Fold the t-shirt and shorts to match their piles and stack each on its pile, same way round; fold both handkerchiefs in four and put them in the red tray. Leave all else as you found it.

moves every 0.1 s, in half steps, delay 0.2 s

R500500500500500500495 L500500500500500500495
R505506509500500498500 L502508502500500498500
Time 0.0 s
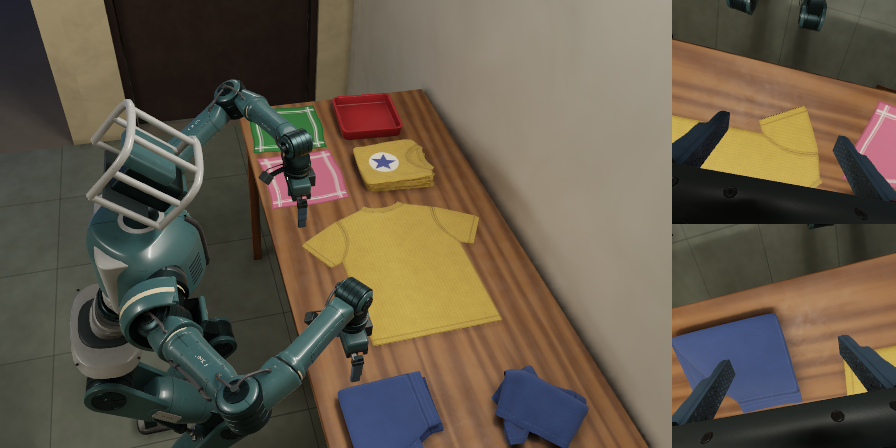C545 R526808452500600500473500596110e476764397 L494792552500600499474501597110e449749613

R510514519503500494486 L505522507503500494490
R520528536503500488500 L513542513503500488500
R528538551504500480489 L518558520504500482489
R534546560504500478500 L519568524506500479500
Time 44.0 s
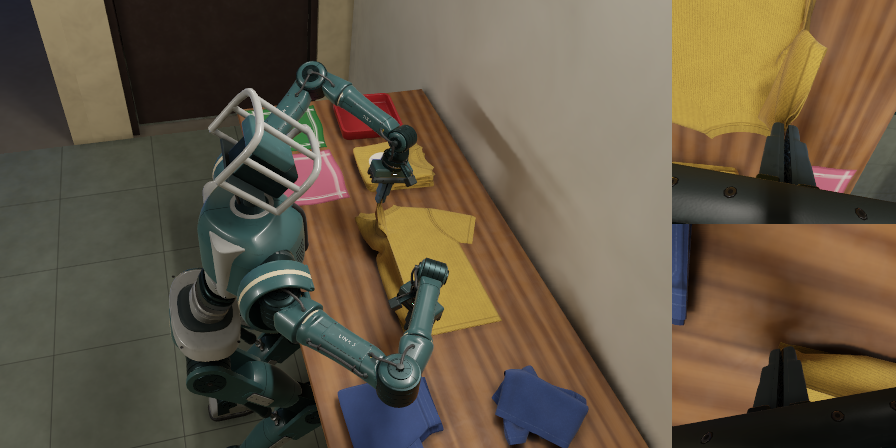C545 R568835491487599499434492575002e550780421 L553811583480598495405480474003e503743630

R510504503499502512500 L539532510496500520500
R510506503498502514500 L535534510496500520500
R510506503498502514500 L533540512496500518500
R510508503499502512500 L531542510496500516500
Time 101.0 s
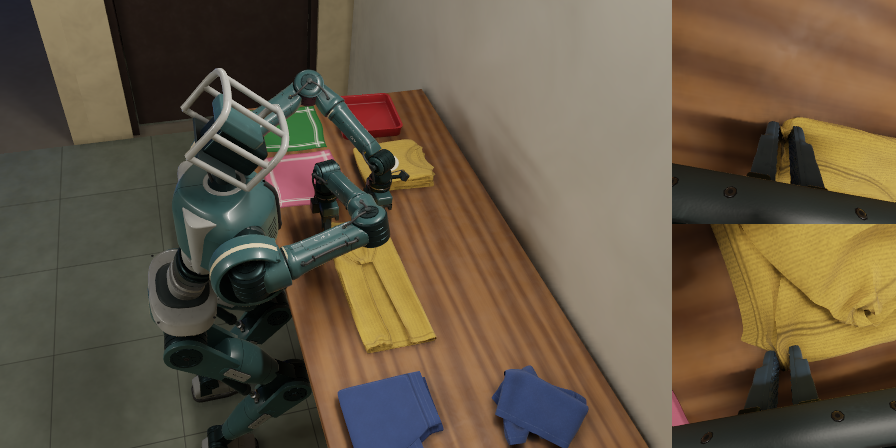C545 R514844584502600493525493404013e540772521 L554844596502600493526493404013e499758644

R501506492 L503504492
R501506492 L503504494
hold
hold
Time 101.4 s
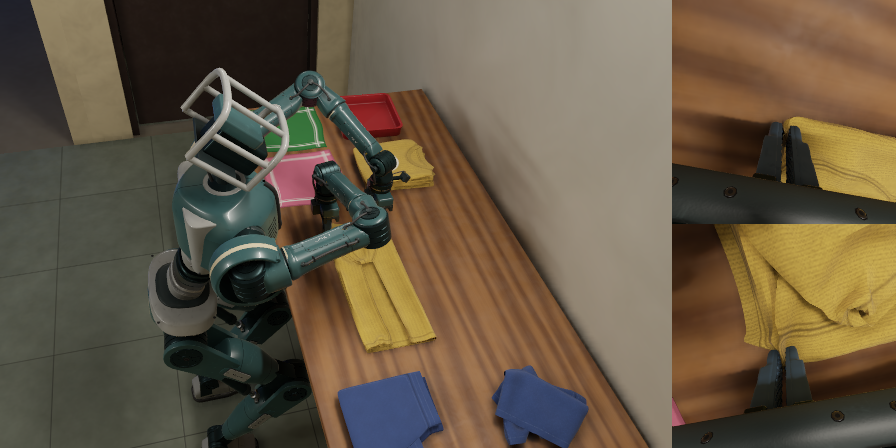C545 R515844583502600494525493404006e540772519 L554844595501600493526493404007e500758643

hold
R501498492 L501498494
R504490486 L503490488
R506478479498500502490 L506478479
R507466473 L509464473498500498500
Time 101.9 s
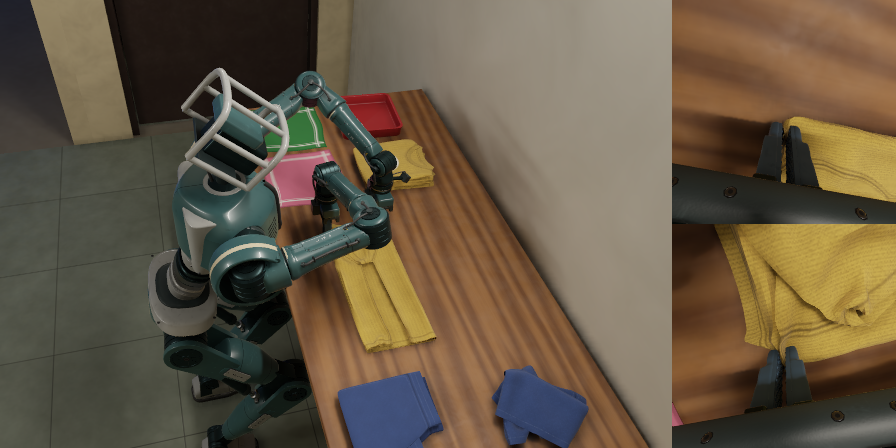C545 R515844582502600493525493404006e540771519 L554843594501600493526493404006e500758643

R508458467498500500500 L510456467
R508452463 L510452463
R510452463496500500500 L510452461498500500500
R510452463 L510452463
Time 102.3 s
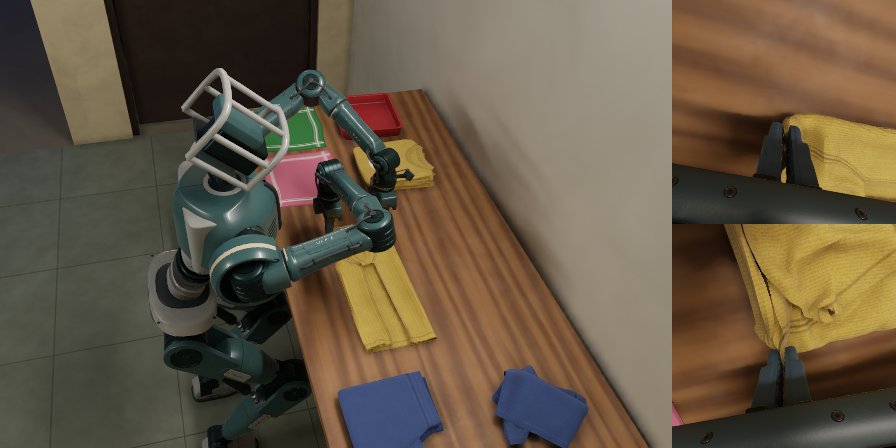C545 R517836576502600492525492404005e542768513 L556836588502600492526492404006e500755640

R508452463 L510452463498500500500
R508452461498500500500 L510452461e505478472
R511454459 L513454459e506476466
R511458457500500500500 L513456455
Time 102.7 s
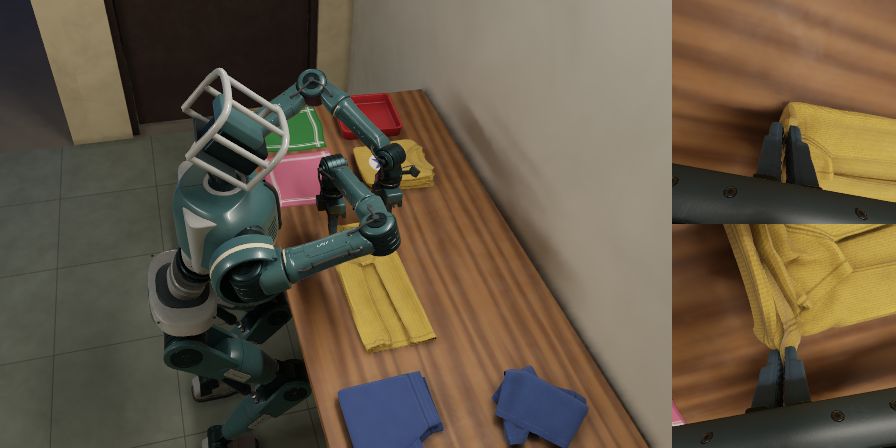C545 R519826568502600491525491404005e543762505 L558825580502600491526491404006e502751635

R511458455504500502500 L513458453504500500500
R513460453504500502500 L513458453506500501500
R513460453504500502500 L513460451506500501500
R511460455504500500500 L513460451504500500500
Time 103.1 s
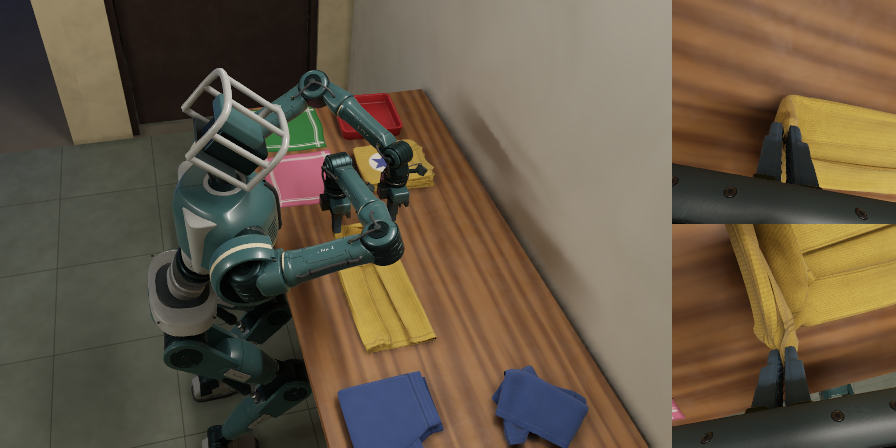C545 R521817559502600493525493404005e544757494 L560816571502600493526492404006e504747627

R511460455504500500500 L513460453504500500500
R511460453504500502500 L513458453504500500500
R511462455504500502500 L513460455506500503500
R511466459504500502500 L513464457
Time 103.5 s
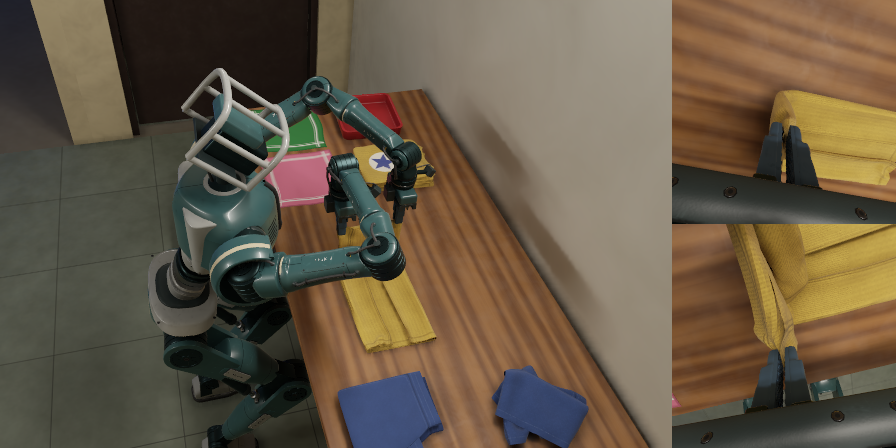C545 R524808549502600496525496403005e543755481 L563808561501600496526496403006e507745616

R510470465504500502500 L510470463504500500500
R507474471 L509474471
R504482480502500500500 L506482481502500500500
R503488488 L503488488502500500500
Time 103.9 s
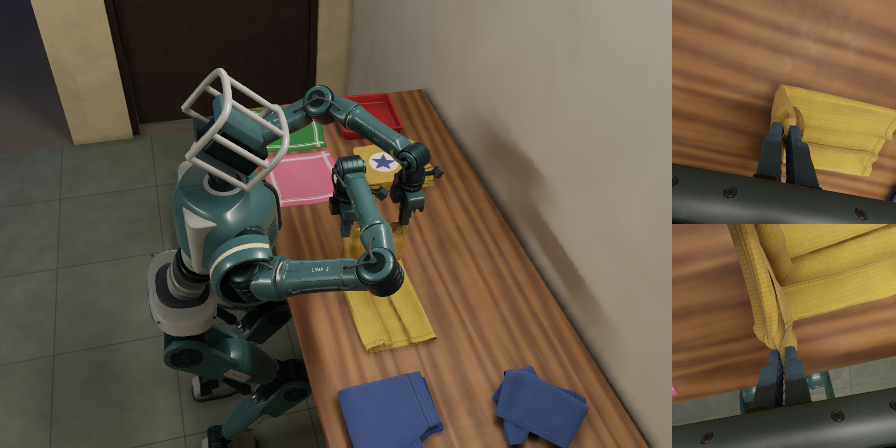C545 R526801541500600499525499403005e541754470 L565800552500600499526499403006e508744604

L501496494
R500498498
hold
L502500500
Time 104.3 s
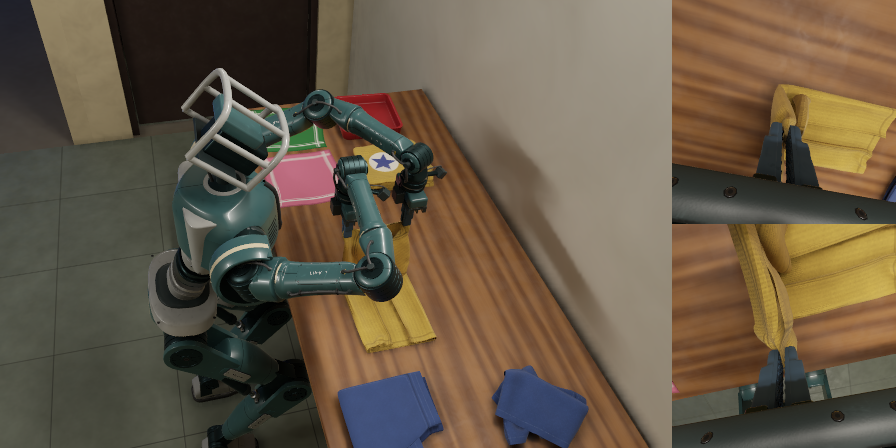C545 R527799539500600500525500403005e540754466 L566798550500600500526500403006e509744599

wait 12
L500500502 B500499500
R500500504 L500500504
R497500506 L497500506 B500497500
R497500508 L497500508 B501496500
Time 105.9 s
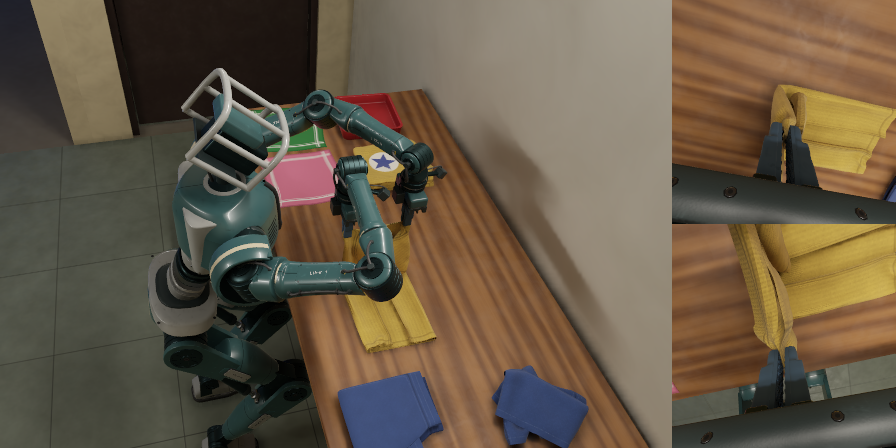C545 R527799539500600500525500403005e540754466 L566798550500600500526500403006e509744599

R495500508 L497500508 B501495500
R497500510 L497500510 B501494500
R494500513 L494500513 B500493500
R494500515 L494498515 B501492500
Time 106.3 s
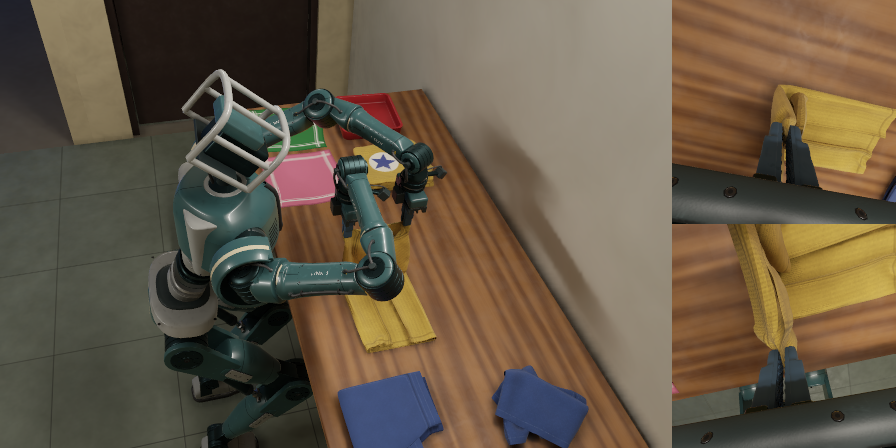C545 R527799539500600500525500403005e541754466 L566798550500600500526500403006e509744600

R494500517 L494500517 B501492500
R494500519 L494500519 B501491500
R492500519 L492500519 B501489500
R490500521 L492498521 B501488500
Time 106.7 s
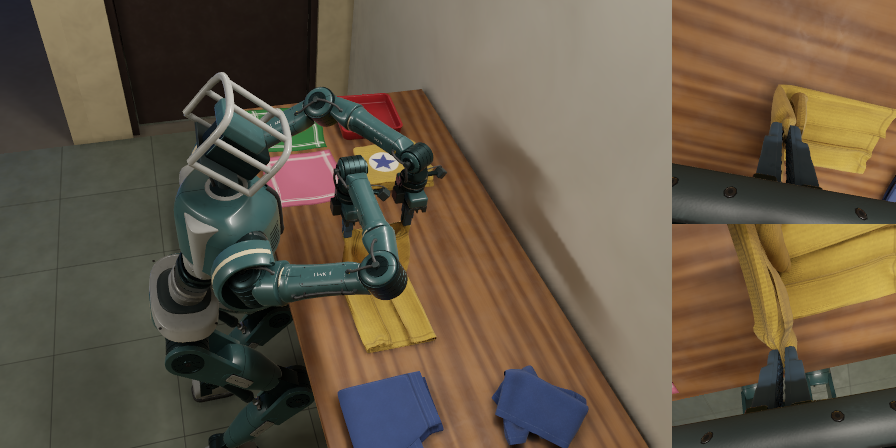C545 R527799539500600500525500403005e542753467 L566798550500600500526500403006e509743600

R492500521 L492500521 B501488500
R491500525 L491500525 B501487500
R489500527 L489500527 B502486500
R489500527 L489500525 B502485500
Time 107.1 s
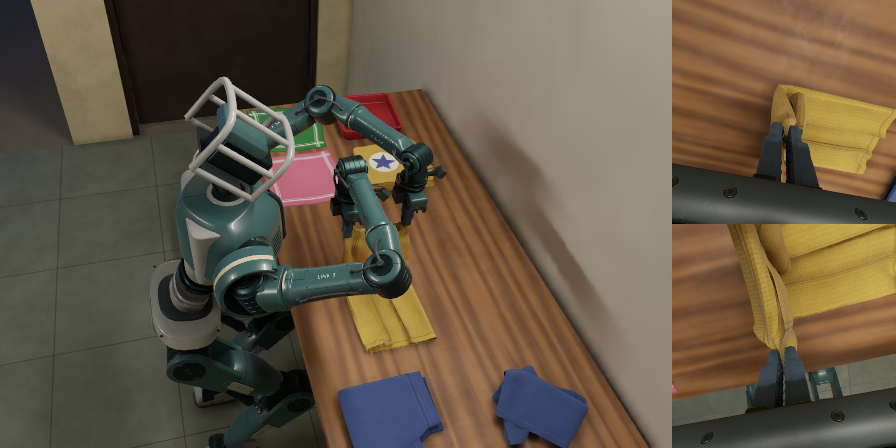C545 R527799539500600500525500403005e544752467 L566798550500600500526500403006e510741600

R489500527 L489500527 B502485500
R487500529 L489500529 B502485500
R487500531 L489500531 B502484500
R489500531 L489500531 B501483500
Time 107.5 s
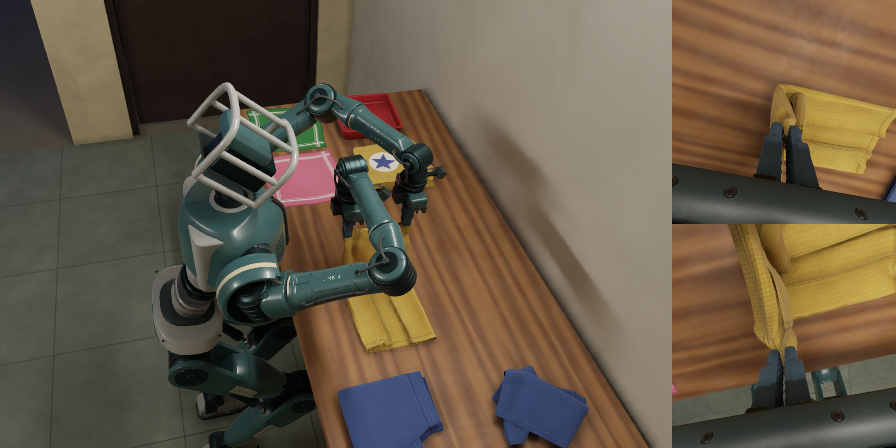C545 R527799539500600500525500403005e548751468 L566798550500600500526500403006e510740600

R489500531 L489500531e483490526 B501483500
R487500531 L488500533 B502483500
R486500533 L488500533 B502483499
R488500533 L486502533 B502483499
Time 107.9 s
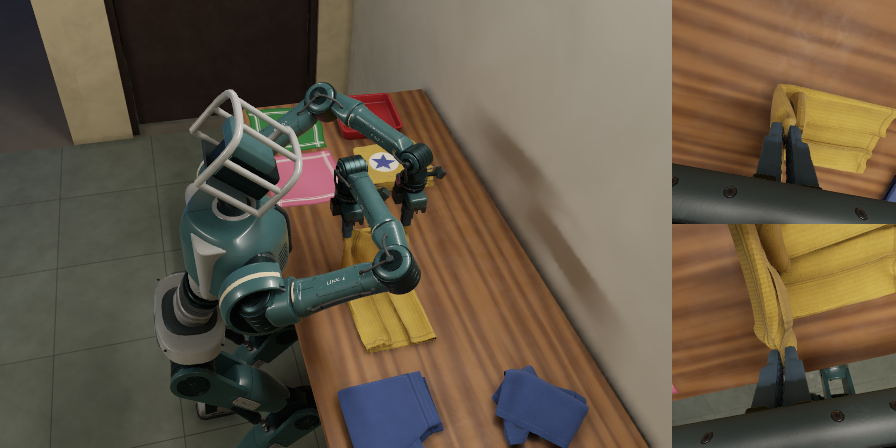C545 R527799539500600500525500403005e549750468 L566798549500600500526500403006e509739600

R486500533 L486500533 B502482500
R486500533 L488500535 B502482500
R488502533 L488500533 B502482500
R488502533 L487500531 B502483500
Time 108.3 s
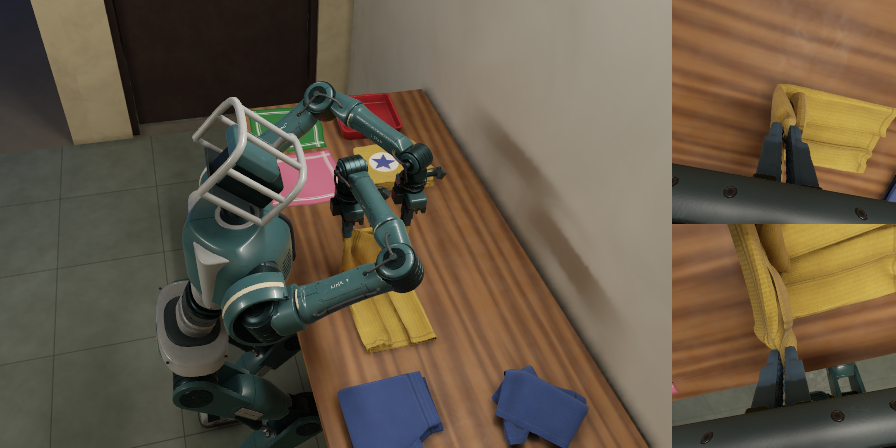C545 R527799539500600500525500403005e551749469 L566798549500600500526500403006e509738599

R486500533 L486500533 B502483500
R487500531 L488500533 B502483500
R487500531 L489500531 B501483500
R489500531 L489500529 B501484500
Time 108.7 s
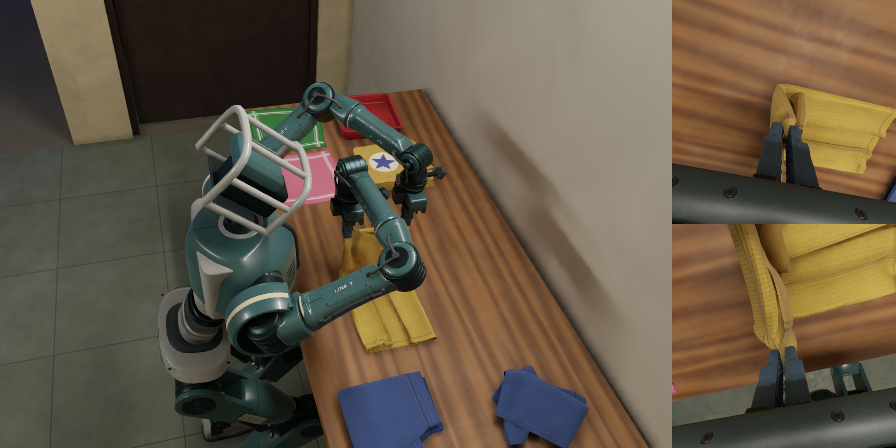C545 R527799539500600500525500403005e552748469 L566798550500600500526500403006e508738598

R489500529 L489500529 B502484500
R489500527 L489500527 B502485500
R491500527 L491500527 B502485500
R489500525 L489498525 B501486500
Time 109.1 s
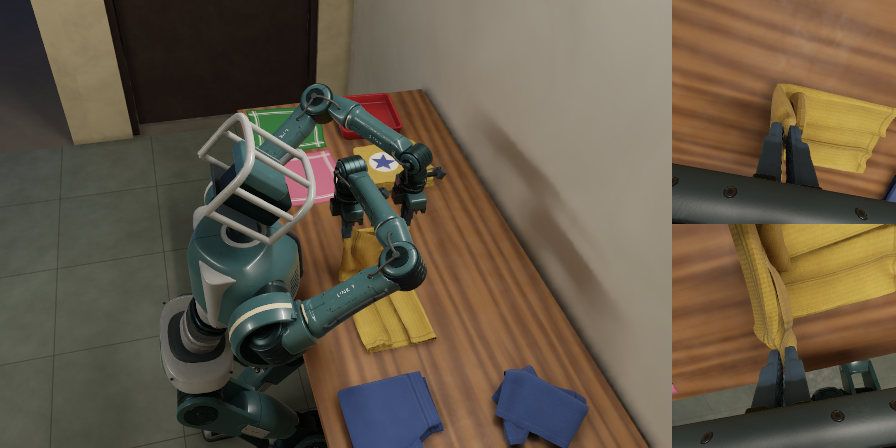C545 R527799538500600500525500403005e552748469 L566798549500600500526500403006e507739597

R489500525 L489500525 B501487500
R491500523 L491500523 B501488500
R491500523 L491500523 B502488500
R492500519 L494500519e485496510 B501489500
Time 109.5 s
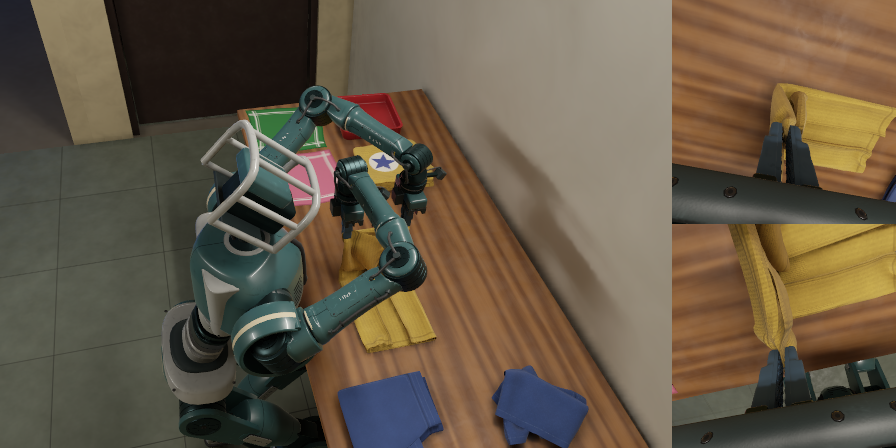C545 R527799538500600500525500403005e552748469 L566798549500600500526500403006e506739595

R492500517 L494500517 B501490500
R492500517 L494500515 B501491500
R494500515 L494500517 B501492500
R496500514 L494500513 B501493500
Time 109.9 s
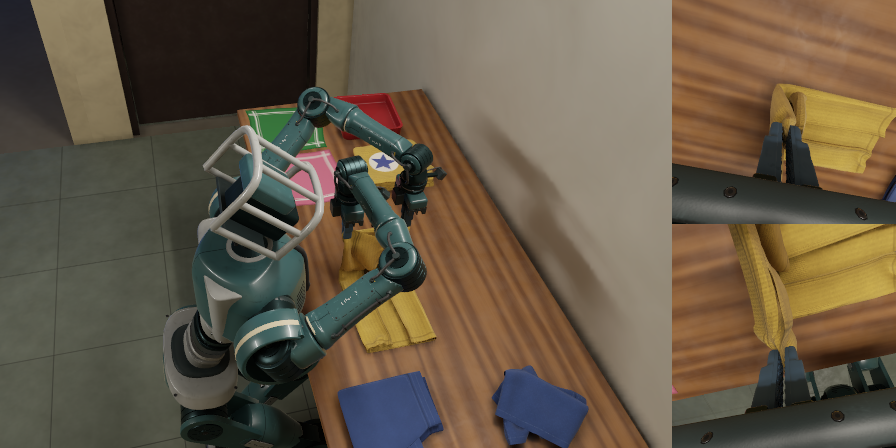C545 R527799538500600500525500403005e551748468 L566798549500600500526500403006e505739593

R495500511 L495500511 B501494500
R495500509 L497500510 B500495500
R497500506 L499500508 B500496500
R498500504 L498500504
